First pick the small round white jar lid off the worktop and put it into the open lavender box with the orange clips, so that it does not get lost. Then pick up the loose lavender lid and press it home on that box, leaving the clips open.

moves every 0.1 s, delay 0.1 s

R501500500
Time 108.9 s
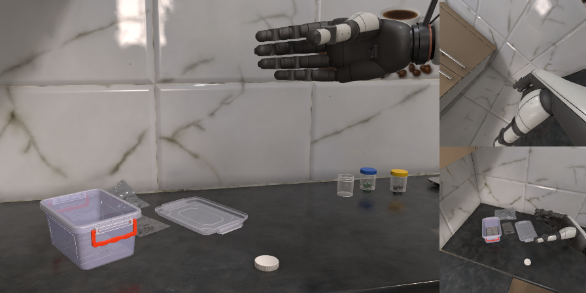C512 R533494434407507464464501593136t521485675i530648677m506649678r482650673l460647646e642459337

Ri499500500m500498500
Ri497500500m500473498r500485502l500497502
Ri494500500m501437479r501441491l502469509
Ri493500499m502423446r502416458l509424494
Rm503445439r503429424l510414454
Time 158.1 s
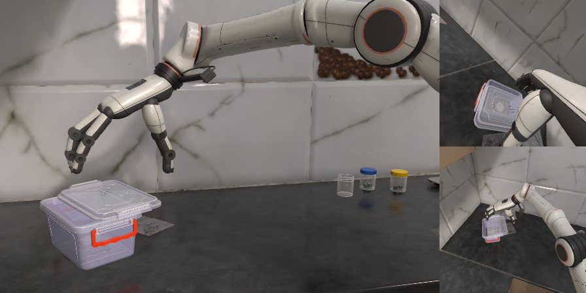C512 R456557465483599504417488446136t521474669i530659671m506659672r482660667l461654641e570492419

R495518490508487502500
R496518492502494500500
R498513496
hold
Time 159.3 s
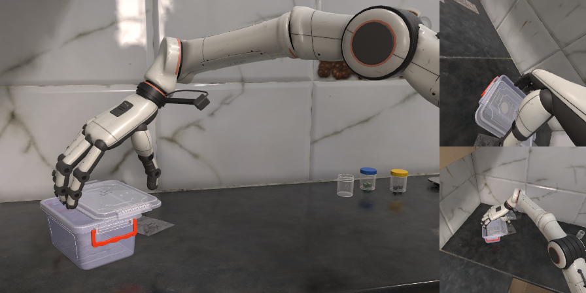C512 R452568462487598513425499433136t521479671i530656672m506659672r482659668l460656640e565497417

R501510498t500510503i500495502m500497501
R501505499
hold
Rt500489496i500505498m500502500
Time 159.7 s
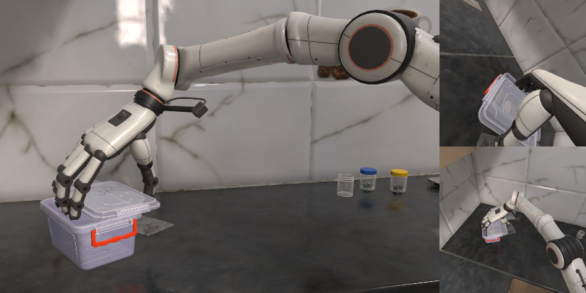C512 R452571462487598514426500433136t521487674i530652673m506656673r482659668l460656640e565498417

Rt500488496
Rt500494500i500503500m500500502r500497502l500497502
Ri500499502m500496503r500494503l500495503
Rt500504502i500497502m500495503r500494503
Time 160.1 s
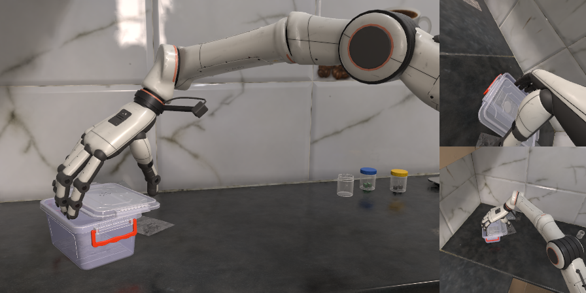C512 R452571462487598514426499433136t521478672i530656673m506656674r482656669l460653642e565498417

Rt500506503i500494503m500494503r500495503l500495503
Ri500494503m500495502r500496502l500495503
Rt500504502m500495502r500495501l500495503
Rt500506502i500496502m500495501r500495501
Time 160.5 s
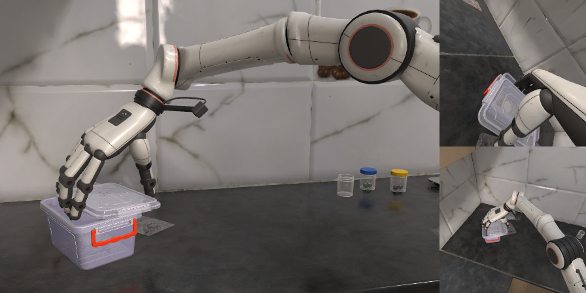C512 R452571462487598514426499433136t521483675i530650676m506650677r483650672l460647646e565498417

Ri500496502m500496501r500495500l500499501
Rt501500500i500501500m500495500r500494500
Rt500502501i500499500m500499500r500498500l500497502
Rt500507502i500497501r500499500
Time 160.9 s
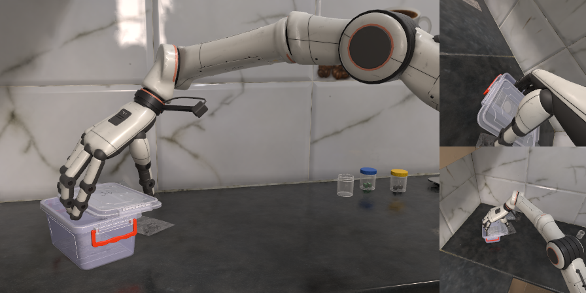C512 R452571462487598514426499433136t522483675i530650677m506646678r483644672l460645647e565498417

Rt499512503i500496501
Rt499510503m500499500
Rt500511503i500495502m500496500r500498501l500498501
Rm500495500r500497501
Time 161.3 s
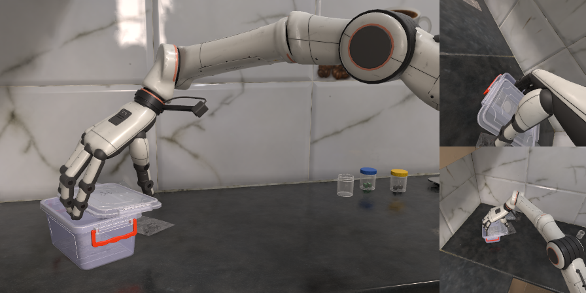C512 R452570462487598514426500433136t521486675i530649677m506647678r482646672l460643648e565498417

hold
Ri500494502r500498500
R502499499m500497501
R502492499500501500500
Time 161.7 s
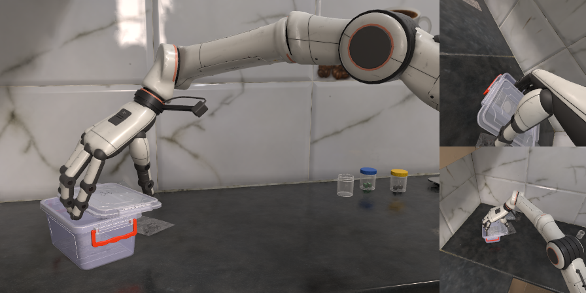C512 R452570462487598514426500433136t521485675i530648677m506646678r482645672l460641649e565498417

R500485499
R496482495500502501500
R492486491
R487491487
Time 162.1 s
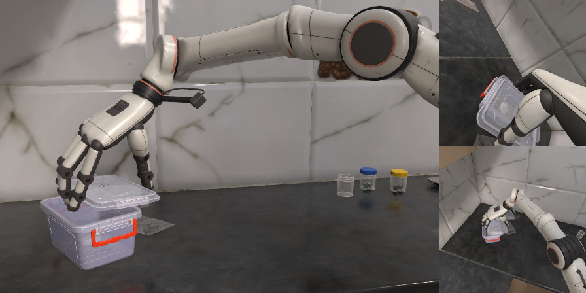C512 R450564459487598514424499435136t522485675i530648677m506646678r482645672l460641649e565497416

R484498485
R487506488
R494508494
R500506498
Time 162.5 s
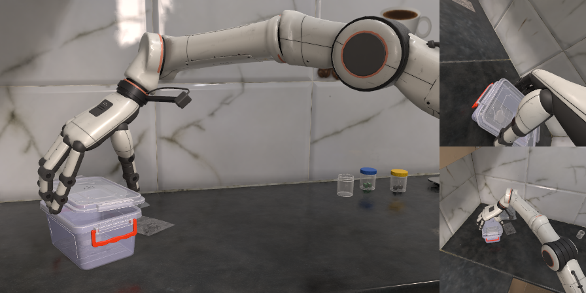C512 R445567455487598514424499435136t522485675i530648677m506646678r482645672l460641649e561501415

Rt498511503i500495502r500498501
R501498499
hold
R501499499
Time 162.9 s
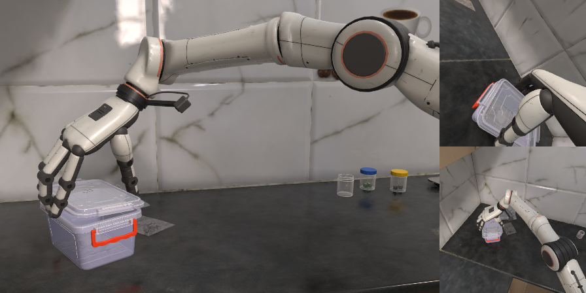C512 R445567455487598514424499435136t520484675i530647677m506645678r482644673l460641649e561500415

R501499499501500499500
R500499498t501511503i499497501r500499500
R499500498501501498500t502509502i500497501m500497500
R498502498502501497500t502504501l500499501
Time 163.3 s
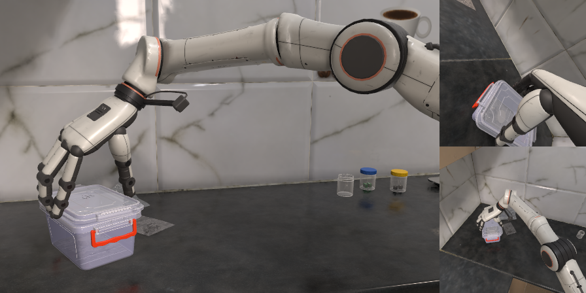C512 R444567455489598515424501435131t520491677i530645678m506643678r482643673l460641649e560502414

R498502497502500496500t501503501
R498502497502500497500
R498503498501501497500
R499503498t500506502m500499500
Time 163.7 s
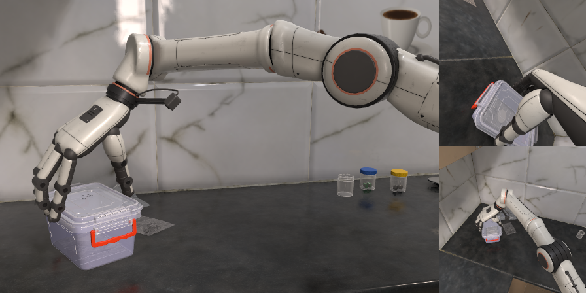C512 R443568455494598518423507436133t521489677i530643679m506643678r482643673l461638650e557507414

R500504499501500498500i500499500
R501503499
R501505499
R503506499
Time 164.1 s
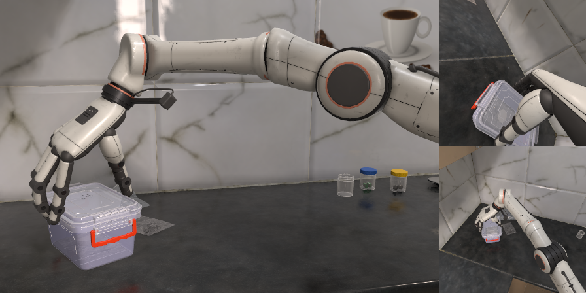C512 R443568454495598519423508436134t520487676i530642679m506642678r482643673l461638650e556510414

R504506499
R505505500
R505505500
R505506500
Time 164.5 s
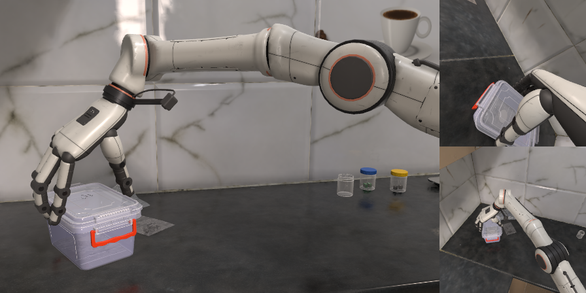C512 R444568454495598519423508436133t519488676i529643679m506642678r482643673l461638650e557507413

R505507500499500501500
R505507500499500502500
R505508500499500502500
R504508500499499502500
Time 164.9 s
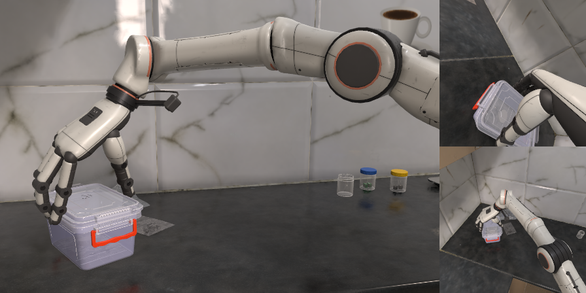C512 R444569454493598518423506436134t517488676i529643679m506643678r482643673l461638650e559503413

R503508500t505507502i502500500
R502509501
R501509501
R500508500
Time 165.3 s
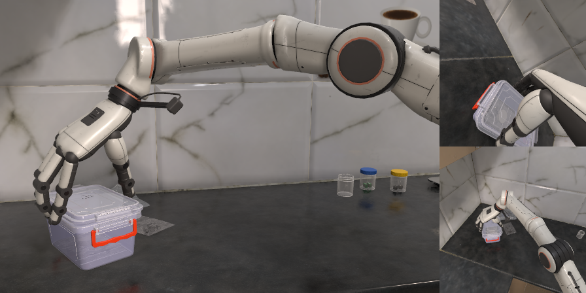C512 R444569454492598518423505436135t518487676i530644678m506642678r482643673l461638650e559503413

hold
R501508500
Rt504509503i500501500m500499500
hold
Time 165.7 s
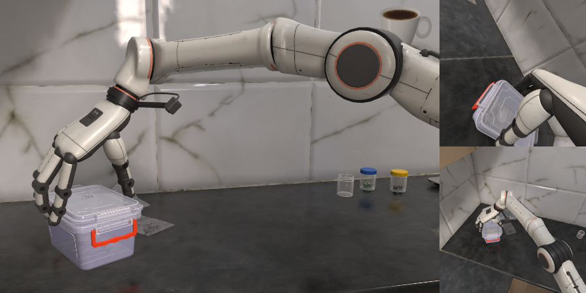C512 R443569454492598519424506436135t519486675i530643679m506642678r482643673l461638650e558504413

R502507500499500501500
R502505500t504509503
R501504500t505509503i499499500
R501503500
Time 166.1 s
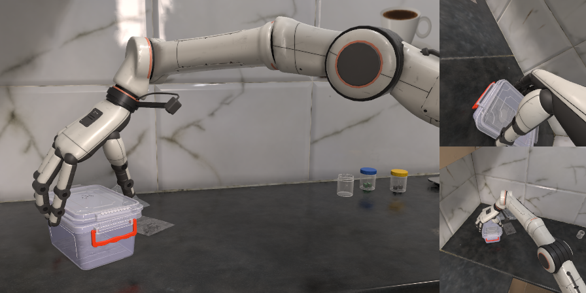C512 R444569454493598519423507436135t519487676i530645678m506643678r482643673l461638650e558504413

R501502499
R501501498
R500502497
R500502496t503508502
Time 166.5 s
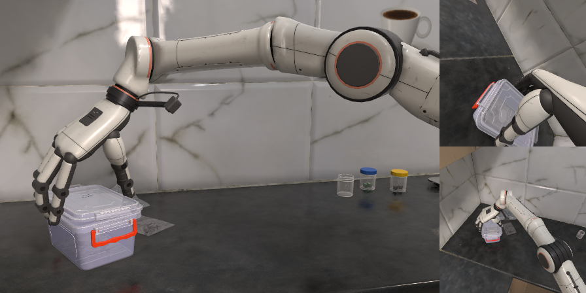C512 R443569454492598519424507436134t520488676i529644678m506643678r482643673l461638650e558503413

R500502495
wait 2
Ri501499500
hold
Rt502506502l500501500
R501500498t501502501i499500500m500499500
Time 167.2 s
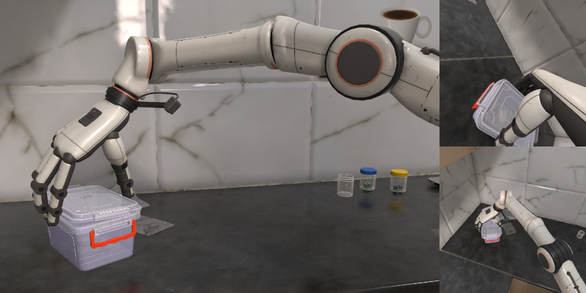C512 R443569453492598519424506436134t520488676i530644678m506642678r482643673l461638650e559503413

R501498498t500499500i499501500m500501500
R502496499t500499500i499502500m500502500r500502500l500501500
R502496500t500498500i500503500m500503500r500503500l500502499
R502496500t500498499i500502499m500503500r500504500l500502499
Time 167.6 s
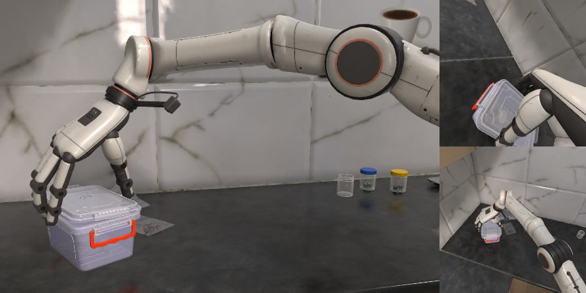C512 R443568453492598518424505436136t520486676i529647678m506644678r482645673l461639650e559502413

Rt501495498i500505498m500507499r500507499l499507496
Rt501489495i501513494m500512495r500511495l500511494
Rt501489495i501515493r500510495
Rt501494497i501511495
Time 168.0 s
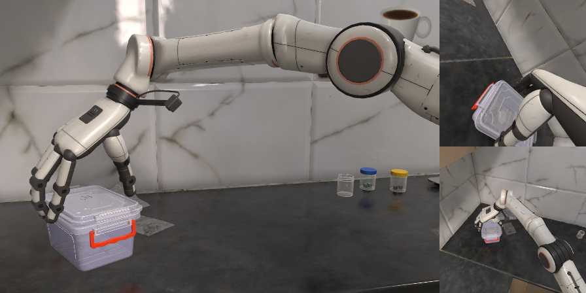C512 R443568453491598518423505436136t521476671i530652676m506655674r482656669l461648645e559502413

Rt501499499i500510495m500502499l499506496
Rl499506496
R502501500499500501500t500501500
R503504503496499502500
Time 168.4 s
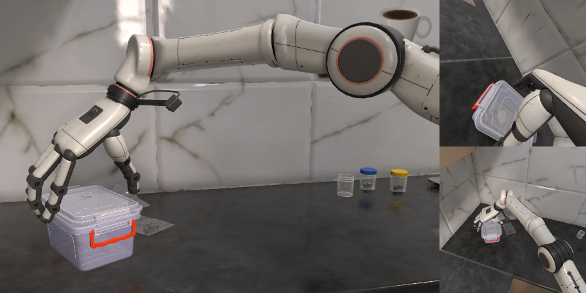C512 R443568453491598517423505436136t522476670i529655674m506657673r482658668l461653642e559502413

R505506505495498504500
R505507506494498505500
R504503504495499504500
R502502502
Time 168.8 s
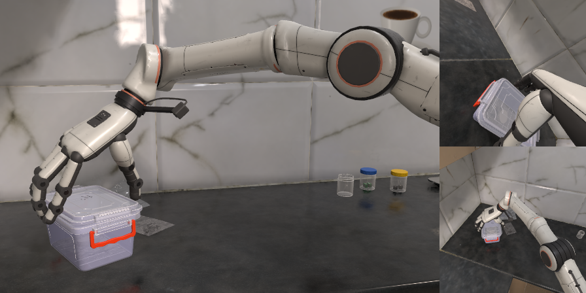C512 R444571455486598510425496434136t521476670i529656674m506657673r482658668l460655641e560504417

hold
hold
hold
Rt500505503i501488504m500495503r500496503l500490507
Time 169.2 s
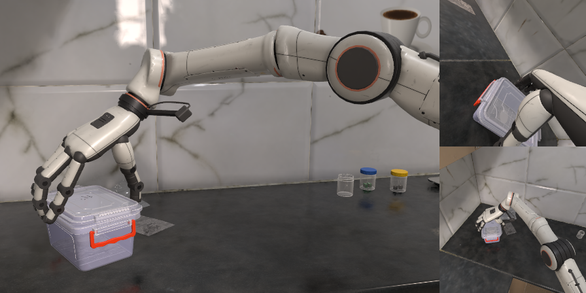C512 R444571455485599508425494434136t521476670i529656674m506657673r482658668l460655641e560505417

hold
Rt500505503m500495503r500495503
Rt500500499i500502499m500495502r500494503l500496502
Ri500504499m500495502r500494502l500496502
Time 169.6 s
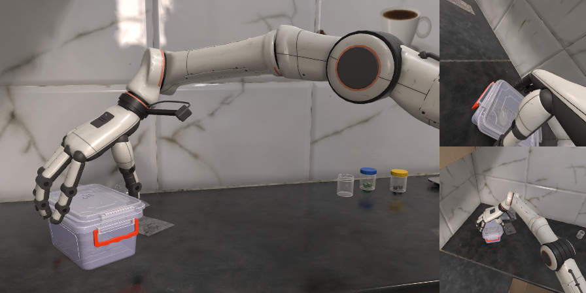C512 R444571455485598508425494434136t521477672i530643679m506652676r482653671l461643648e560505417

Rt501501500m500495501r500495501l500495502
R502499499m500496500r500495500l499495502
Rm500495500r500495500l499494503
Rt500499499m500494500r500495500l499494502
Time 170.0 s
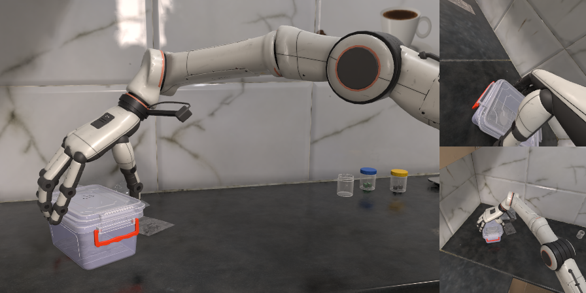C512 R444571456485599509425494434136t521478672i530647678m506646678r483646673l462632653e560504417

Rm500494500r500495500l499494502
Rm500499500r500495500l500496501
Rt500505502i500498500r500498500l500512495
Rt500510503i500496501m500499500
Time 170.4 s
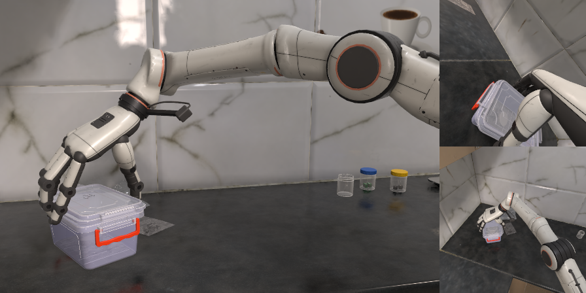C512 R444571455485599509425494434136t521476671i530647678m506642678r483640672l461626655e560504417

Rt500511503i500496501r500499500
Rt499508503i500497502m500496501r500497501
Rm500494501
hold
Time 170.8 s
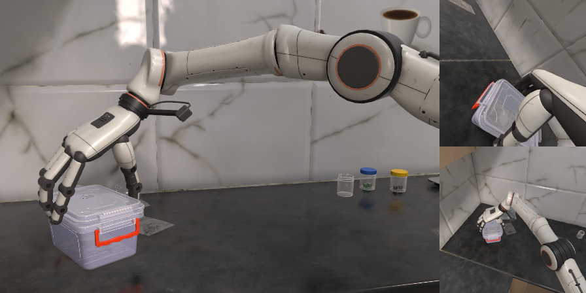C512 R444571455485599509425495434136t522480673i530644678m506643678r482641673l461639650e560504417

Rm500496500r500498500
Rr500499500
hold
R502499499
R502498498499501501500
